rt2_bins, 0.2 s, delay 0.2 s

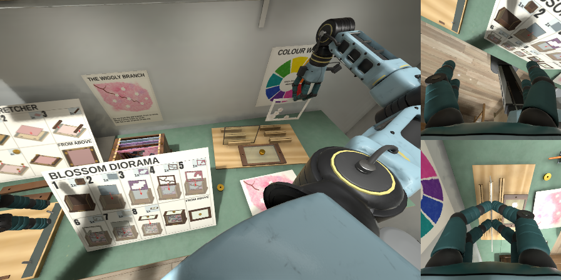R 317 -647 1042, 0 -1 -100, -84 54 0, 0, tips 19 -4 129, 19 7 130, -19 7 130, -19 -4 130. L 338 216 1125, 0 0 -100, 0 -100 0, 112, tips 19 66 131, 19 -66 131, -19 -66 131, -19 66 131. Base. Head -36 51. Camera 113 -47 1402, 51 -38 -77, -59 -80 0

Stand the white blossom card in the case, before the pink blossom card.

0 128 128 131 128 128 128 255 128 127 129 128 128 128 128 128 128 128 128 128 128 128 128 128 128 128 0 128 128 128 128 128 128 128 128 128 128 128 128 128 128 128 128 128
